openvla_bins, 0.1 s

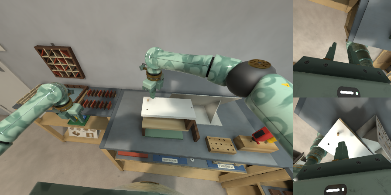R 32 -9 564, 0 69 72, 61 -57 54, 0. L -373 123 572, 0 69 72, 100 6 -6, 36. Base. Head 5 46. Camera 733, 0 -70 -72

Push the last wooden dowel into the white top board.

145 132 123 128 134 135 35 128 128 128 128 128 128 83 128 128 128 128 128
